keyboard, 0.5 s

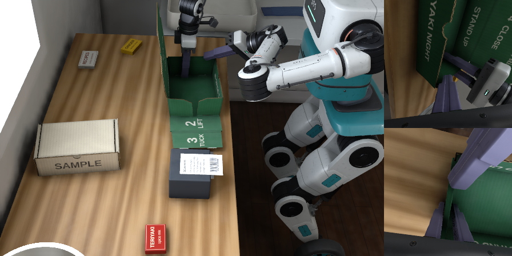R 4 1008 1444, -5 100 0, 6 0 -100, 19. L 84 938 1443, -81 50 31, -59 -72 -37, 0. Base. Camera 1024, 2 66 75, 100 -3 0

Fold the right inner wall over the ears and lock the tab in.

R> r5 x7 L> f1 s1
